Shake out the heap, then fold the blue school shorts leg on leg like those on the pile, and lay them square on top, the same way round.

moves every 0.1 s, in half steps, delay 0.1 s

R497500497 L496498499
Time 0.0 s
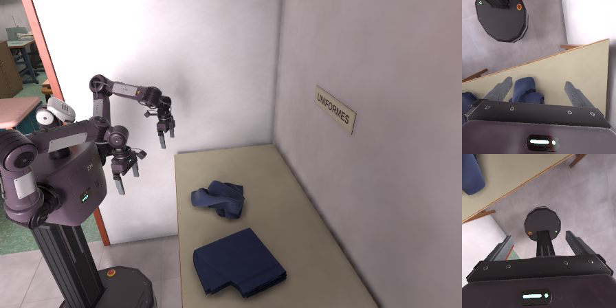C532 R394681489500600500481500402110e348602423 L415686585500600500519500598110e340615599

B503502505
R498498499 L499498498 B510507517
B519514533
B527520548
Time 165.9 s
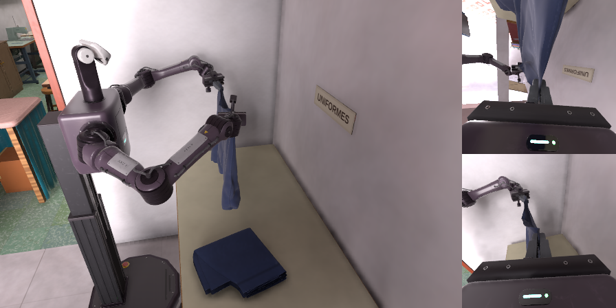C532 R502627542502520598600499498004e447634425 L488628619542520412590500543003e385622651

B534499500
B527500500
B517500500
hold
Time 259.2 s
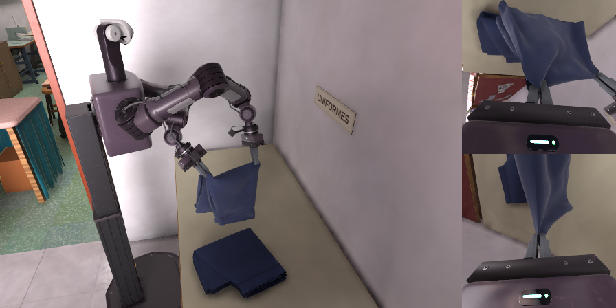C532 R524676516516594470455534583004e480573481 L476675491565570469566468568004e440623587

hold
hold
hold
hold
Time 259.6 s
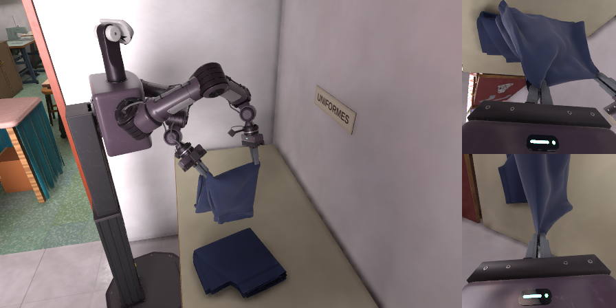C532 R524676516516594470455534583004e480573481 L476675491565569469566468568004e440623587

hold
hold
hold
hold
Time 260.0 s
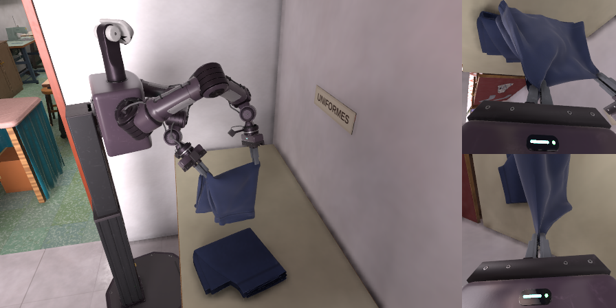C532 R524676516516594470455534583004e480573481 L476675491565569469566468568004e440623587

hold
hold
hold
hold
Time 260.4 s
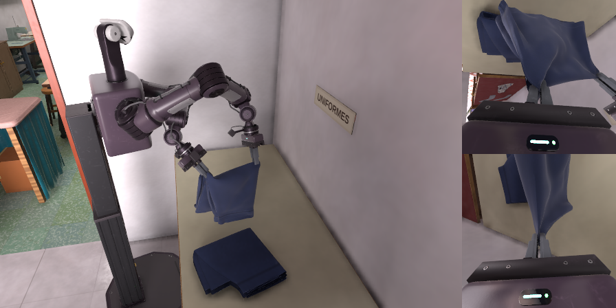C532 R524676516516594470455534583004e480573481 L476675491565569469566468568004e440623587

hold
hold
hold
hold
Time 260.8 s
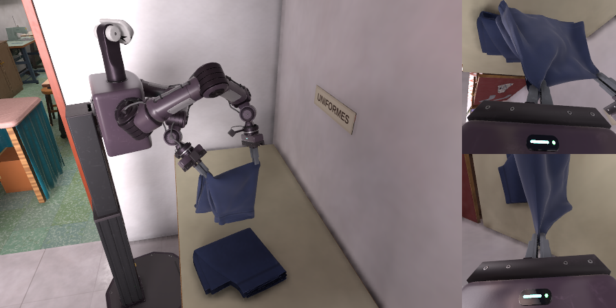C532 R524676516516594470455534583004e480573481 L476675491565569469566468568004e440623587

B500499500
B499495500
B498488500
B496480500
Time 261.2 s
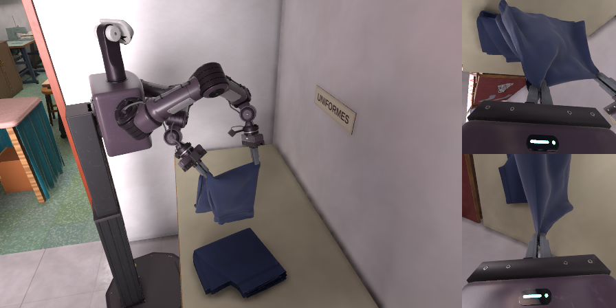C532 R524675515516594469455534582004e481573479 L476675490565569469566468568004e441623585

B495473500
B493467500
B492461499
B492456499
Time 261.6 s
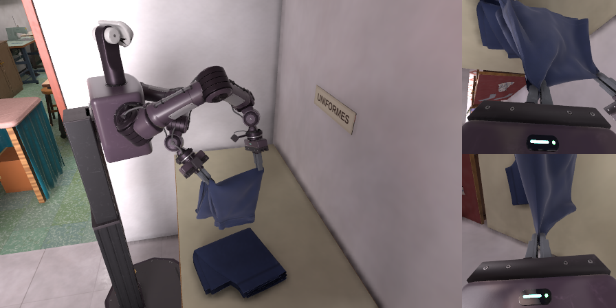C532 R527676502516594470455534582004e484573469 L479675477565569469566468568004e443623575

B491452500
B490450500
B490447500
B490446500
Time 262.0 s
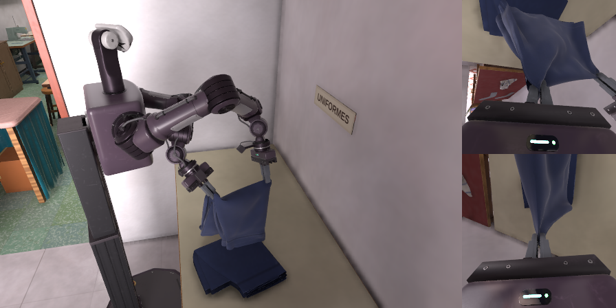C532 R533676481516594470455534583004e489573449 L485675456565570469566468568004e448623554

B489445500
B489446500
B490447500
B491450499
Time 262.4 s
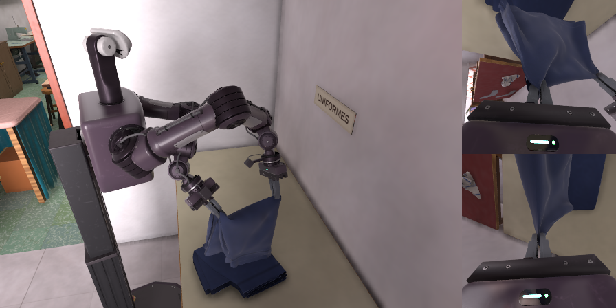C532 R539676456516594470455534583004e495573425 L491676431565570469566468568004e455623531

B491453499
B492457500
B493463500
B494468500
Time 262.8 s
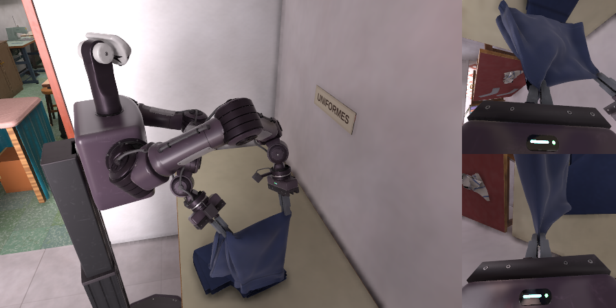C532 R544676436516594470455534583004e500573404 L496676411565570469566468567004e460623510

B495474500
B496481500
B498489500
hold
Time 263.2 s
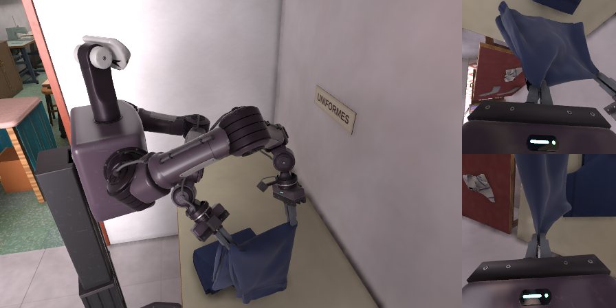C532 R547676425516594470455534583004e504573392 L499676400565570469566468567004e463623498

hold
hold
hold
hold
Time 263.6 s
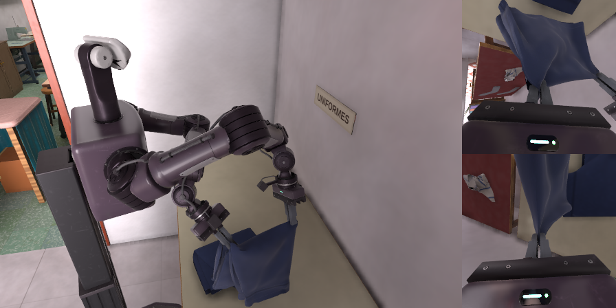C532 R547675427516594469455534582004e504573392 L499675402565569469566468568004e463623498

hold
R496498499500500500500 L496498499500500500500
hold
hold
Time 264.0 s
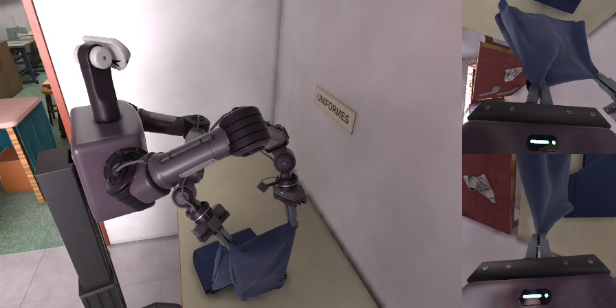C532 R547676425515594469455534583004e504573391 L499675401565569469566468568004e464623497

L495498503
hold
hold
hold
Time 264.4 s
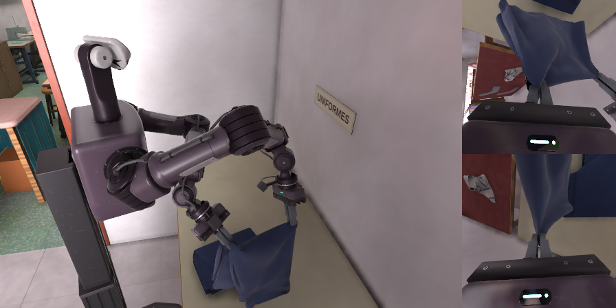C532 R547676426515594469455534583004e504573392 L499675401565570469566468568004e463623498

hold
hold
hold
hold
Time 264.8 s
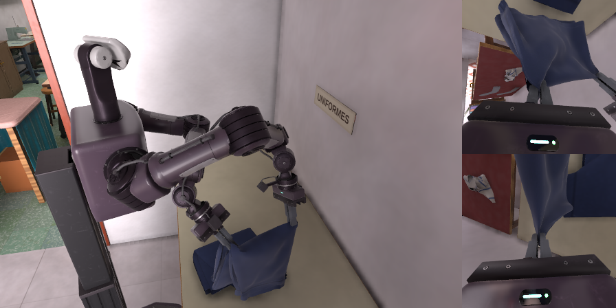C532 R547676426515594470455534583004e504573391 L499675401565570469566468567004e463623498

hold
hold
hold
hold
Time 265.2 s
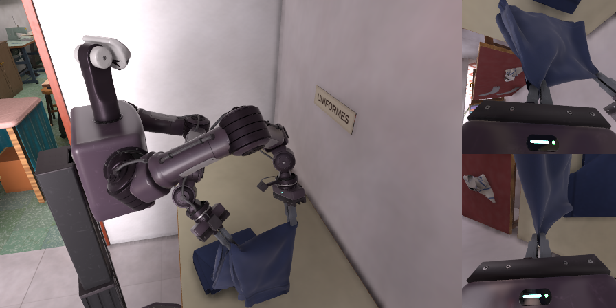C532 R547676426515594469455534583004e504573392 L499675401565570469566468567004e463623498

hold
hold
hold
hold
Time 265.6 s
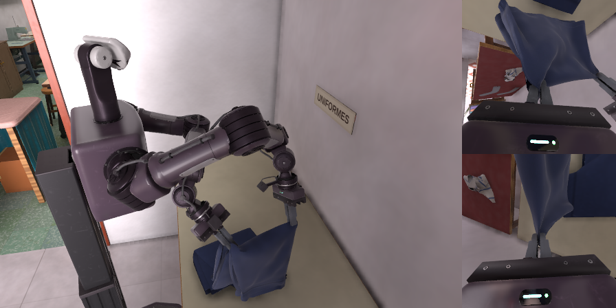C532 R547676426515594469455534583004e504573392 L499675401565570469566468567004e463623498

hold
hold
hold
hold
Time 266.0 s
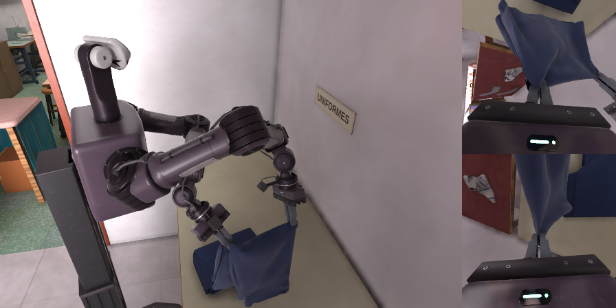C532 R547676426515594469455534583004e504573392 L499675401565570469566468567004e463623498

hold
hold
hold
hold
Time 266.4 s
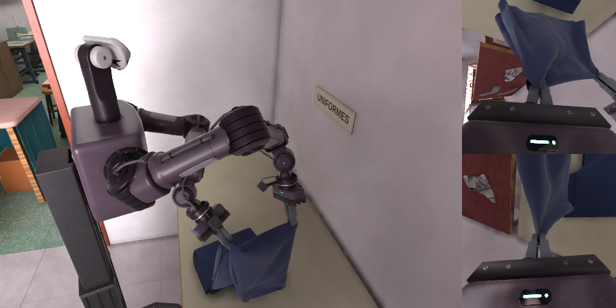C532 R547676426515594469455534583004e504573392 L499675401565570469566468567004e463623498

hold
hold
hold
hold
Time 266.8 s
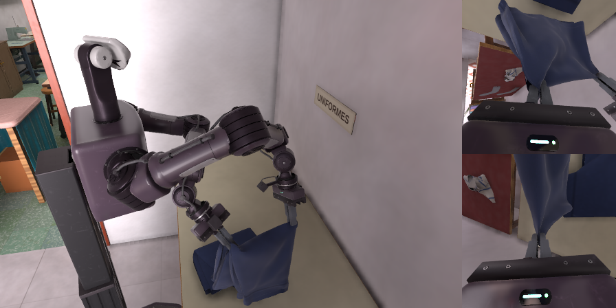C532 R547676426515594469455534583004e504573392 L499675401565570469566468567004e463623498

hold
hold
hold
hold
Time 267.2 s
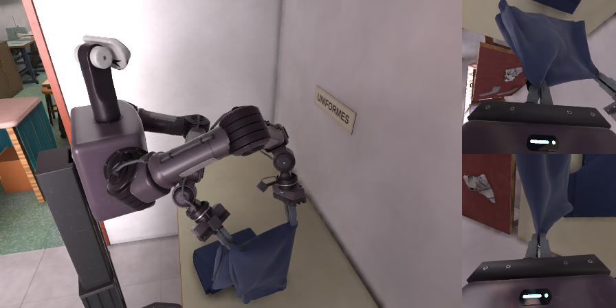C532 R547676426515594469455534583004e504573392 L499675401565570469566468567004e463623498

hold
hold
hold
hold
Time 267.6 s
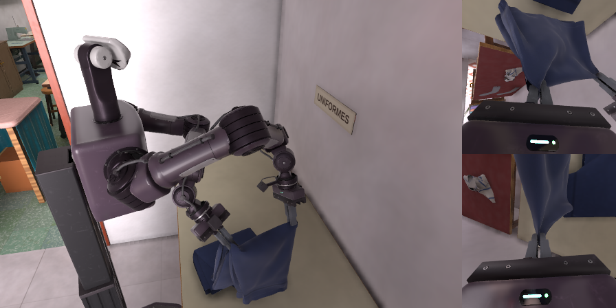C532 R547676426515594469455534583004e504573392 L499675401565570469566468567004e463623498

hold
hold
hold
hold
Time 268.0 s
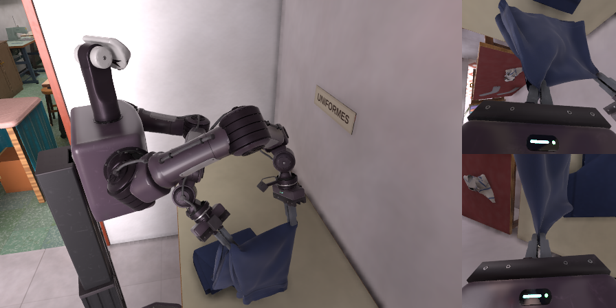C532 R547676426515594469455534583004e504573392 L499675401565570469566468567004e463623498

hold
hold
R499504502 L496508501
R499512502 L498520501
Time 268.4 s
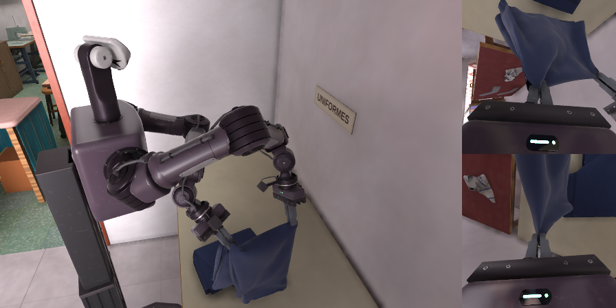C532 R547676426515594470455534583004e504573392 L499676401565569469566468567004e463623498

R501522502 L501530502
R501528504 L501540502
R501534504e515530506 L499546504
R499536504501500498500e518540501 L499548504500502500500
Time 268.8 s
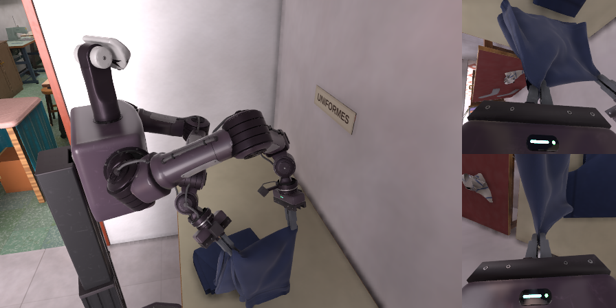C532 R547682426515594469455534583004e505576393 L500684402565570469566468567004e463625499

R498536501 L497548503
R497536503 L496548505e495516509
R496538505 L496548507e494526515
R495538509e512536510 L493546509498502499500e489530516
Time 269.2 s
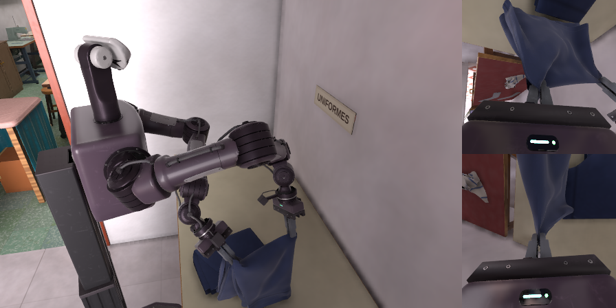C532 R548691427516594470456534583004e508582393 L501695402565570469567467567004e462627500

R492538512e512542508 L490546512e489528518
R489538518e510538515 L487548517
R485538523 L484544520500500500500
R482536526501500498500 L483540524
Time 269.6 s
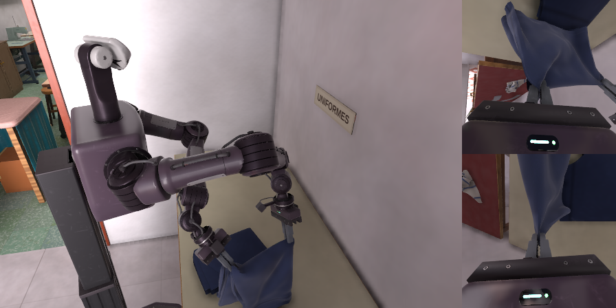C532 R546701430516594469456534583004e511592397 L499707406565569468567467566004e460633503

R479534529 L479536529
R478532533 L478532533
R480530536 L476528535
R477528537 L475526539
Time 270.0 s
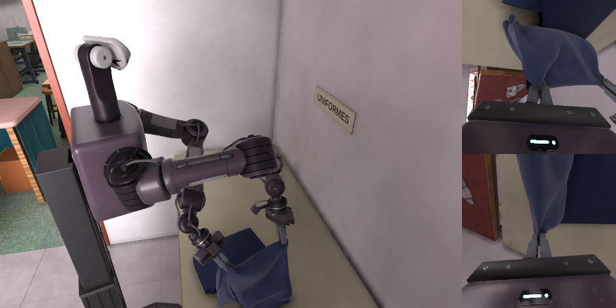C532 R542709437516594470456534583004e511597404 L495715413565569469567467566004e460632507

R477526539 L475524539e501484517
R477526537 L477522537
R478524533 L478518533
R481522532 L479516531
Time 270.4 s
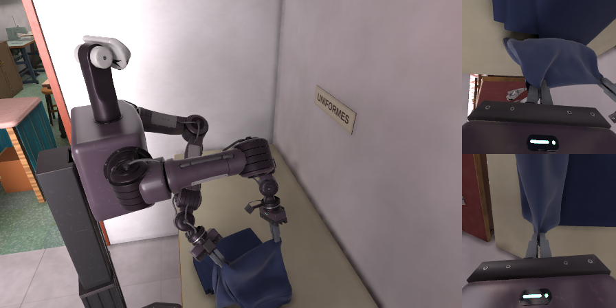C532 R538715446516594470456534583004e510603412 L491720421565569468567468566004e460629511

R482516526 L482512526
R486510521 L486506521
R491504510 L490502512
R495500503
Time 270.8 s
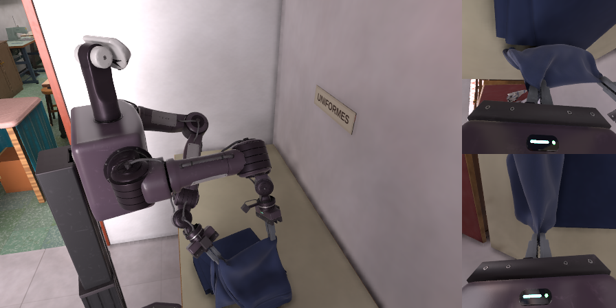C532 R535718450516594470456534583004e509605416 L488722425565569468567468566004e460628513

R498498499
hold
hold
hold
hold
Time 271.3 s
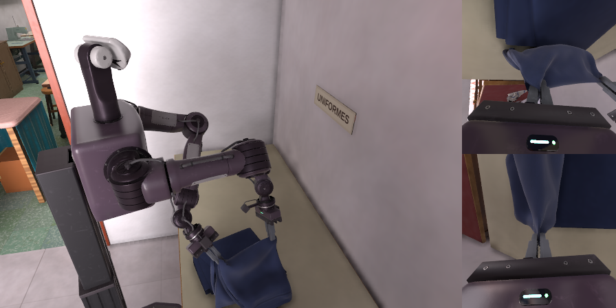C532 R535718450516594470456534583004e509606416 L488722425565569468567468566004e460628513

R497496503
hold
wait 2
R495504505 L493502504
R490510512 L491508510
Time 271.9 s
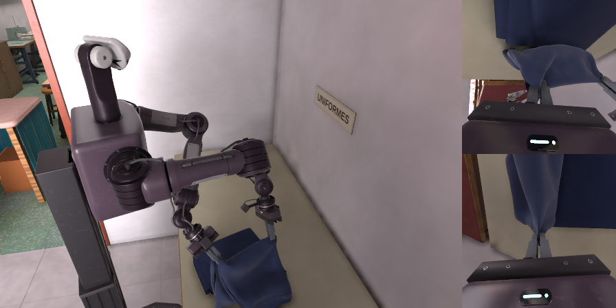C532 R535718450516594470456534583004e509606417 L488722425565569468567468566004e460628513

R489516518 L487514517
R488520521 L485516523e494506515
R485524523 L483518524e492508521
R484524527 L482520526e491512516
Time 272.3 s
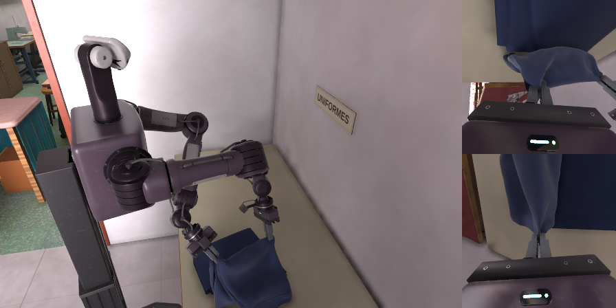C532 R533722454516594470456534583004e508609420 L487725429565570469567467566004e460629514

R484526527 L482522526e490512520
R485524525 L483520524e488516521
R485524523 L483518522e485518523
R486522519e487534517 L484516520e483520524
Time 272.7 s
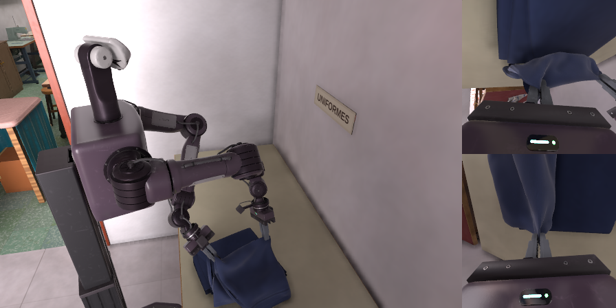C532 R531728459516594470456534583004e505615426 L484730434565569468567468566004e458632518

R489516516 L487512517e486516519
R490512512 L489510511e490510514
L492504506e493506509
R498500499
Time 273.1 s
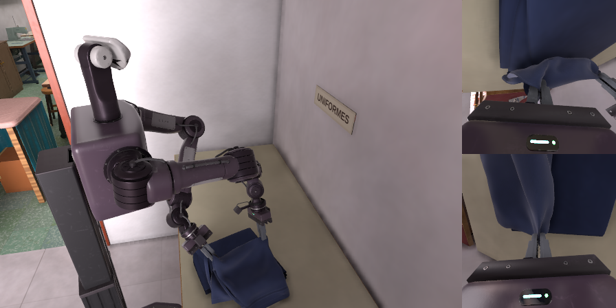C532 R528732463516594470456534583004e503620429 L481733438565569468567468566004e455635521

hold
hold
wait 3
B500501500
B500508500
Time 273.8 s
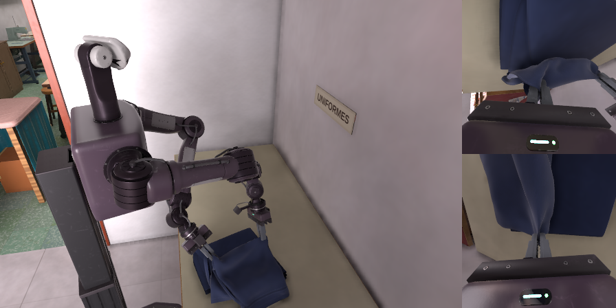C532 R528732463516594470456534583004e502620429 L481733438565569468567467566004e455635522

B499521501
B498535501
B497542501
B497541501
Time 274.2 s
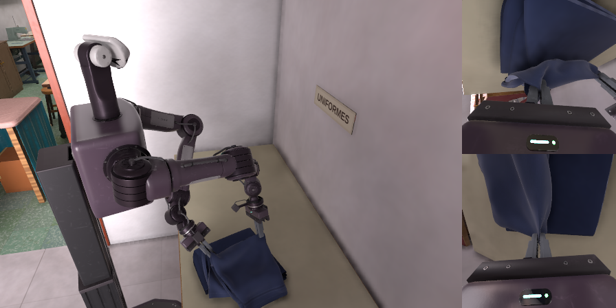C532 R525733469516594470456534583004e498620437 L478733444565570469567467566004e451635529

B498531501
B499516501
hold
hold
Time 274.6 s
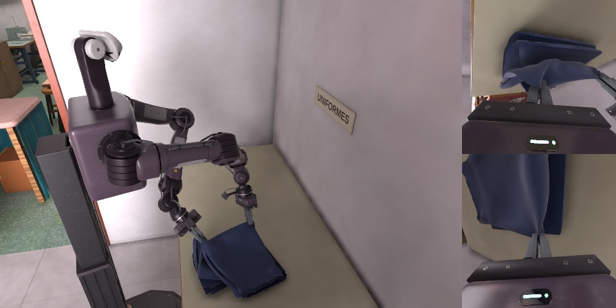C532 R516732486517594469456535582004e492620449 L469733460565569468567468567004e443635541

hold
hold
hold
hold
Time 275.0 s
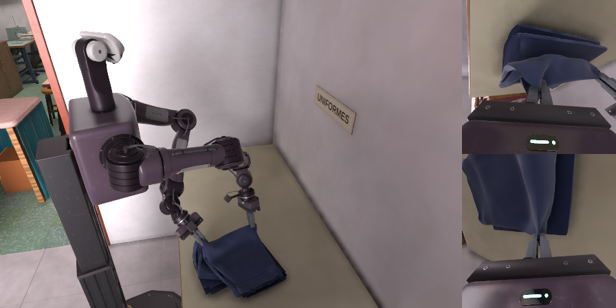C532 R518733482516594470456534583004e492620448 L471733457565570469567467567004e444635541

hold
hold
hold
L499500498
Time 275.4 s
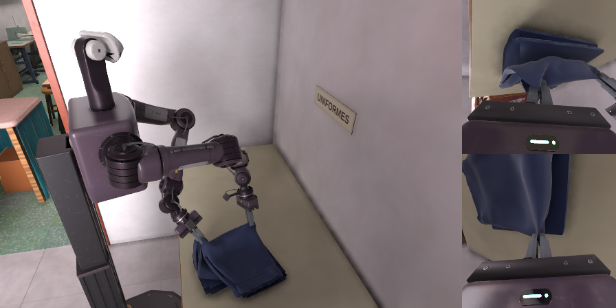C532 R518732483516594470456534583004e492620449 L471733458565569469567468567004e444635541

hold
hold
R495500505 L498500501
R496502507 L498502501e490510512
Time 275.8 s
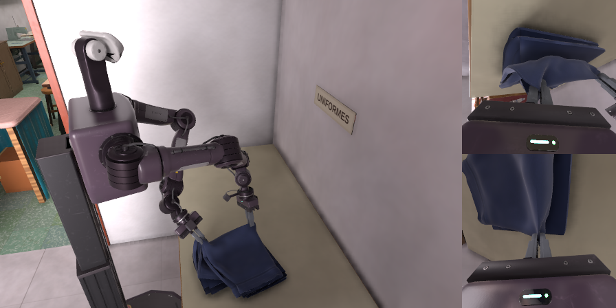C532 R518732483516594470456534583004e492620449 L471733458565569469567468567004e444635541

R495504511 L499506504e487514515
R494506515 L498506506e488512513
R493510517 L498508506e489512511
R493512517 L498510506e489514511
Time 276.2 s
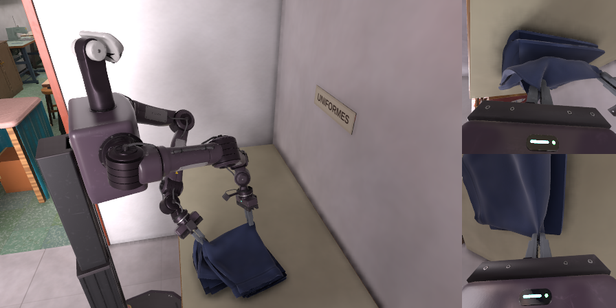C532 R517734485516594470456534583004e490622451 L471734459565570469567468567004e442638543

R494510515 L498510506e489514511
R493512517 L498510506e487514511
R494514515 L496510505e487512511
R494514515 L496512507e487512511
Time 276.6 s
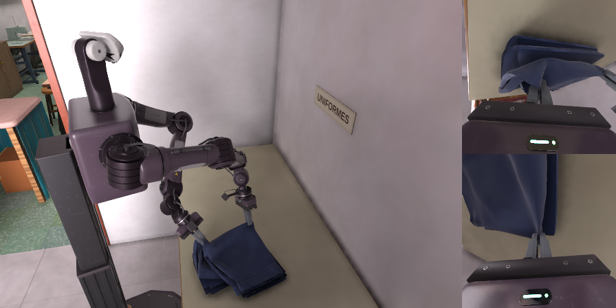C532 R516737489516594469456535583004e486625455 L471737460565570469567468567004e439641545

R496512513e480530513 L496512507e487514511
R496512513e481530509 L496510505e485512510
R495510509e483524510 L497508503e487512511
R496506505e485518508 L497506503e487510511
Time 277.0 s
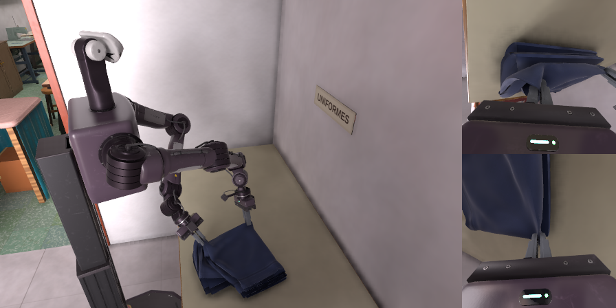C532 R515740492516594469456535583004e482631458 L471740462565569469567468567004e436644547

R499502502 Le492506508
hold
R498498499
hold
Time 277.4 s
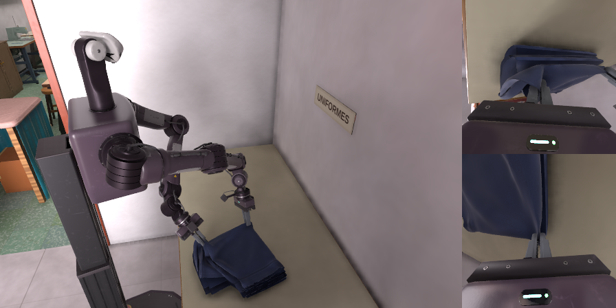C532 R515741493516594469456535583004e481633459 L471740462565569469567468567004e435645548

R499498498500500500500
hold
hold
hold
R498498499500500500524 L499500498500502500524
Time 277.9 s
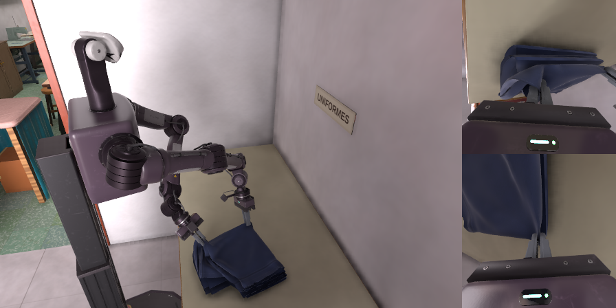C532 R515741493516594469456535583004e481633459 L471740462565569469567468567004e435645548

hold
hold
R499496498
hold
